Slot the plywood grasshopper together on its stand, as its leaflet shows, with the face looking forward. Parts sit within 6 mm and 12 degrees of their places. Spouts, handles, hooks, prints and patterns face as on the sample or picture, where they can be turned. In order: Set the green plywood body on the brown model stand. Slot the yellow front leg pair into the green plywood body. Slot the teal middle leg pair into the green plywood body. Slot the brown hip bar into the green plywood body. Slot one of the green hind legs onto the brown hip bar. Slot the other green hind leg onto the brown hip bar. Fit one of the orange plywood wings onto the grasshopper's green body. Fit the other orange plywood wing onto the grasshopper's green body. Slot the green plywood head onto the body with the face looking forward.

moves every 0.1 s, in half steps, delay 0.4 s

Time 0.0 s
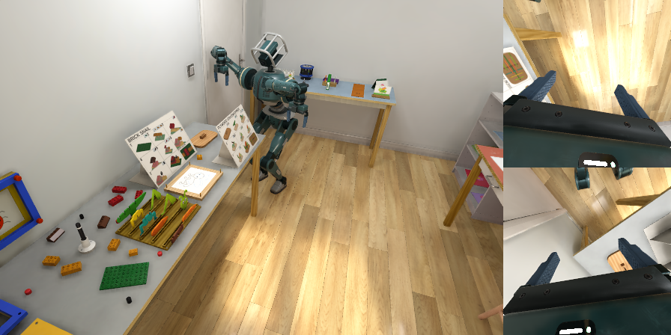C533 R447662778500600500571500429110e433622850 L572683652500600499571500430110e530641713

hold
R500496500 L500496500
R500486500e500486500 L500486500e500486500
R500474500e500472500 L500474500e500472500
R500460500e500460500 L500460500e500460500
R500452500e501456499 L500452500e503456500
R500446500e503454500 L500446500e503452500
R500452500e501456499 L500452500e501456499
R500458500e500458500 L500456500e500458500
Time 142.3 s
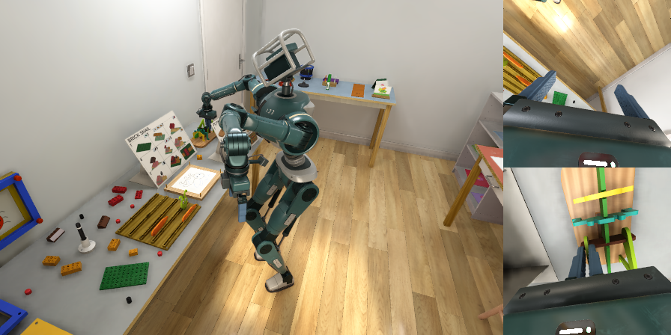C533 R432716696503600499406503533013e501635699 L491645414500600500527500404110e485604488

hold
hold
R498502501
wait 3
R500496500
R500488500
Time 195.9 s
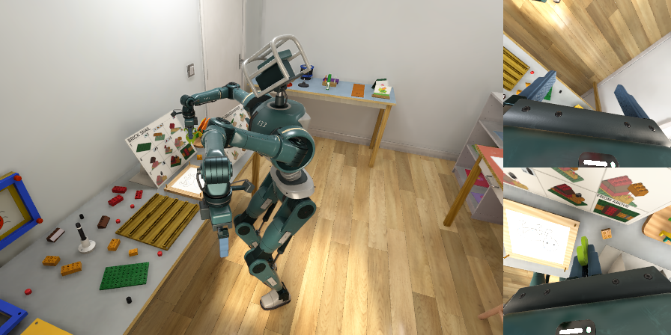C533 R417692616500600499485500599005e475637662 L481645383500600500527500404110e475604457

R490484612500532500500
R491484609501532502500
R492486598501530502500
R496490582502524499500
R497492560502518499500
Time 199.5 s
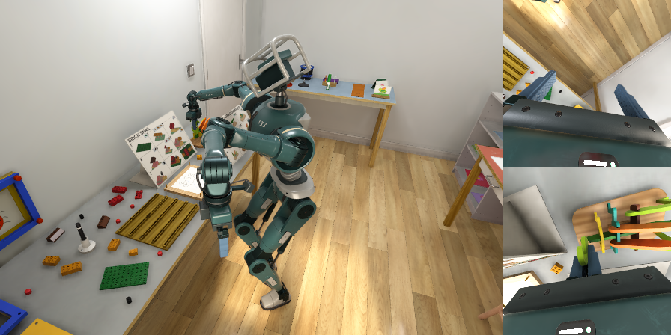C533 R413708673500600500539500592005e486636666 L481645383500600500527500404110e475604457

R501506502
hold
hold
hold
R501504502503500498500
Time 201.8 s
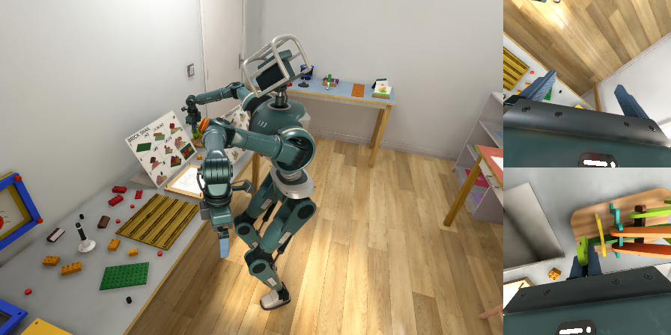C533 R412713672502600504538495592005e483637665 L481645383500600500527500404110e475604457

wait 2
R500510497499500498500
R502512499500500497500
R500516500
R501522502
R501524502
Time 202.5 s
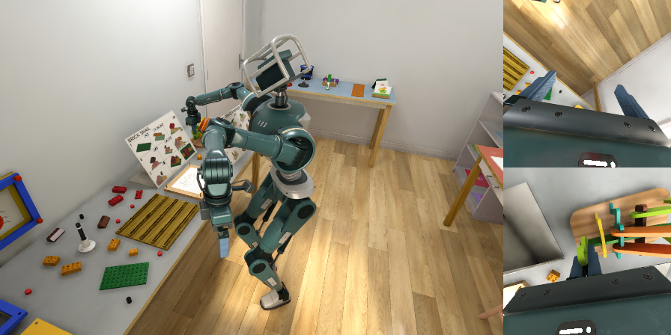C533 R412714672503600507538492592005e482638665 L481645383500600500527500404110e475604457

R501524502
R501520502
R501520502
R501520502500498497500
hold
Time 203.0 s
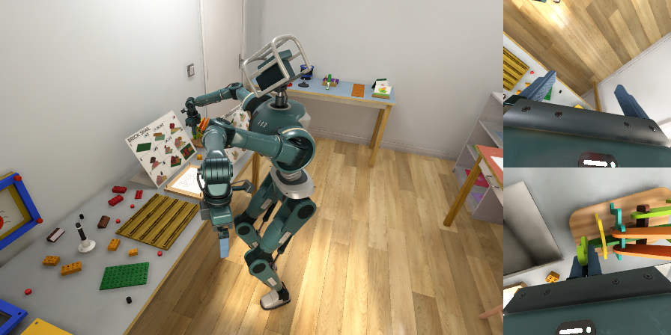C533 R412716672504600507538492592005e481638664 L481645383499600500527500404110e475604457

hold
R502514503497500500500
R504510505496500501500
R504502505492500503500
R505494506491498504500
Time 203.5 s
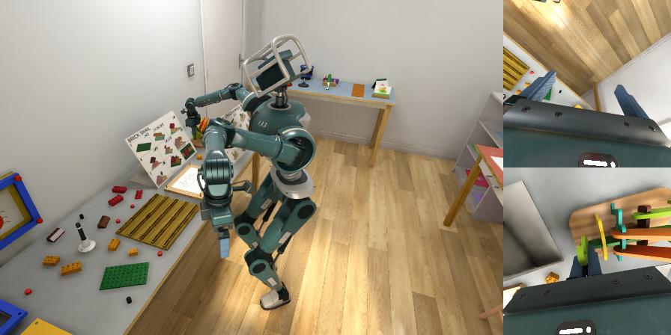C533 R412717672504600508538491592005e481639664 L481646383499600500527500404110e475604457

R505490506491498504500
R504490505494500502529
R501494504
R500498503498500501500
R500500500
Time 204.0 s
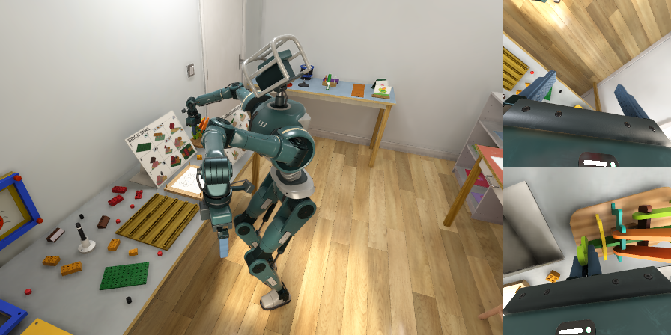C533 R412716673502600503538497593005e483638665 L481645383500600500527500404110e475604457

hold
hold
hold
hold
R500494500
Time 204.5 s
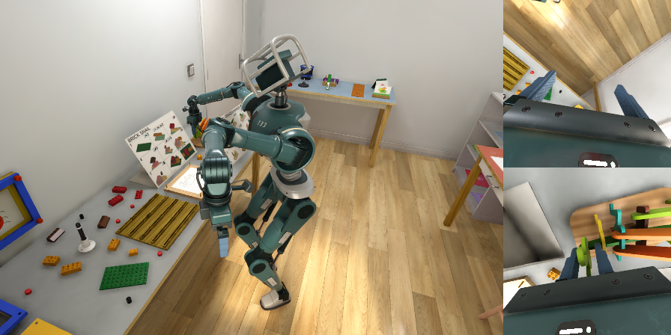C533 R413714674500600499538500593033e484637665 L481645383500600500527500404110e475604457

R500486500
R500470500
R500454500
R499438498
R500428500
R500428500
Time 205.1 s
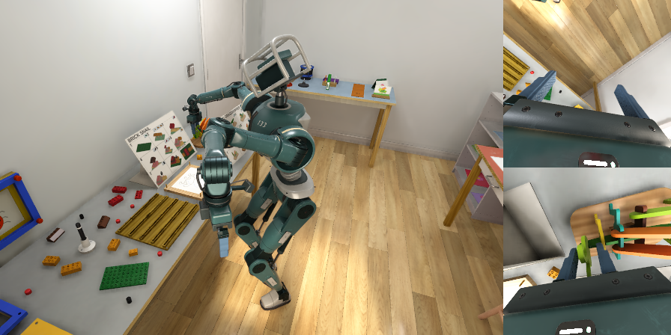C533 R413712674500600500538500593034e484637666 L481645383500600500527500404110e475604457

R502434499
R500452500
R501470502
R500486500
hold
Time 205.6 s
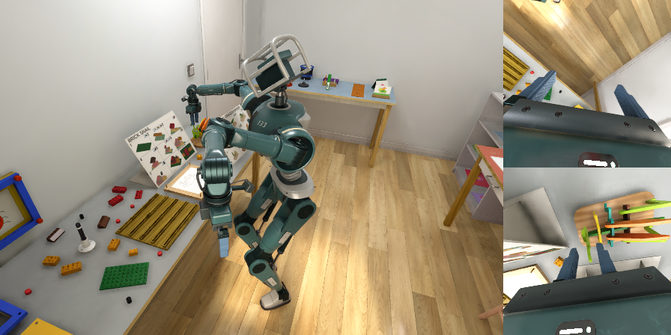C533 R412696673500600500538500593034e487634667 L481645383500600500527500404110e475604457

hold
hold
hold
hold
hold
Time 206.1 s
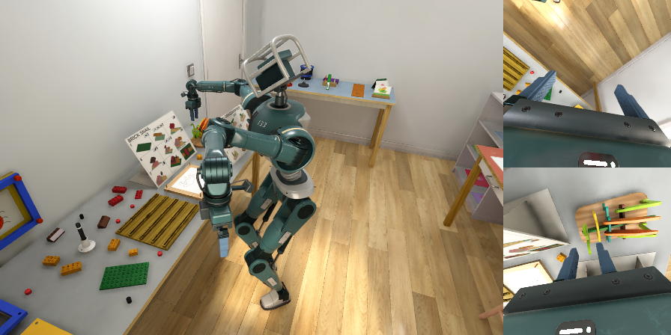C533 R413690673500600500538500593034e488634667 L481645383500600500527500404110e475604457

hold
hold
hold
hold
hold
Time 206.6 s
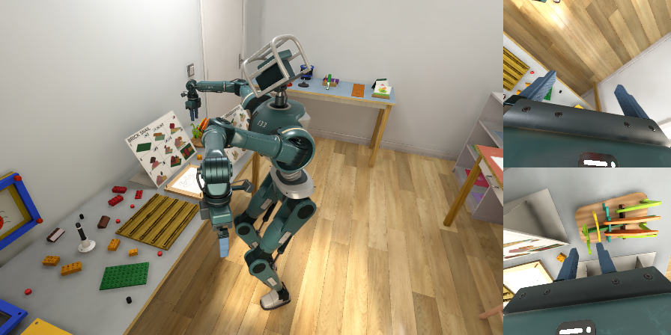C533 R413690673500600500538500593034e487634667 L481645383500600500527500404110e475604457

hold
hold
hold
hold
hold
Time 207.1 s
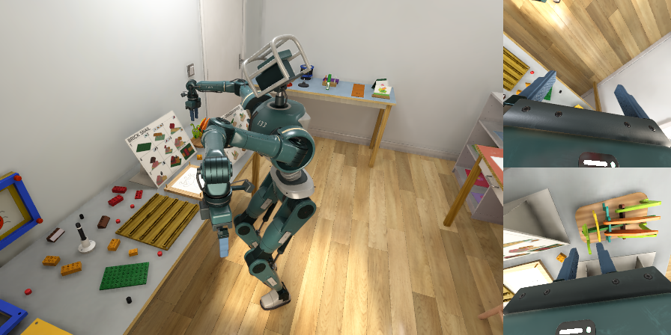C533 R413690673500600500538500593034e487634667 L481645383500600500527500404110e475604457

done
